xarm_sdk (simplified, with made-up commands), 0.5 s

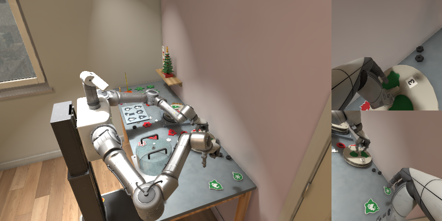R 574 -381 1032, 0 0 -100, 91 42 0, 52, tips 11 4 134, 17 98 136, 7 47 80, -11 43 71. L 728 -26 900, 0 0 -100, -100 10 0, 18, tips 15 -27 135, 16 -75 136, 7 -47 80, -11 -44 71. Base. Camera 108 -1081 1845, 27 81 -52, 94 -34 -3
right.set_servo_cartesian([573.8, -381.3, 1032.5, 179.8, 0.0, 115.0])
right.set_gripper_position(429)
right.move_thumb(11.0, 4.0, 133.8)
right.move_index(16.5, 97.8, 135.6)
right.move_middle(6.9, 47.1, 79.8)
right.move_ring(-10.7, 43.5, 71.3)
left.set_servo_cartesian([727.9, -25.9, 899.6, -180.0, 0.2, -95.6])
left.set_gripper_position(150)
left.move_thumb(14.6, -26.6, 134.6)
left.move_index(16.1, -75.3, 135.8)
left.move_middle(6.5, -46.9, 80.0)
left.move_ring(-10.8, -43.6, 71.2)
base.move(0.0, 0.0, 0.0)

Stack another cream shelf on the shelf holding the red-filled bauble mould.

right.set_servo_cartesian([573.9, -381.1, 1032.5, 179.9, 0.0, 115.0])
right.set_gripper_position(427)
right.move_thumb(10.5, 4.0, 133.7)
right.move_index(16.6, 98.0, 135.6)
right.move_middle(6.9, 47.1, 79.3)
right.move_ring(-10.7, 43.5, 71.4)
left.set_servo_cartesian([727.7, -26.7, 871.9, -180.0, -0.2, -96.1])
left.set_gripper_position(44)
left.move_thumb(16.2, -35.4, 134.6)
left.move_index(16.8, -64.3, 136.0)
left.move_middle(6.5, -47.0, 80.2)
left.move_ring(-10.6, -43.7, 70.4)
base.move(-0.1, 0.0, 0.0)
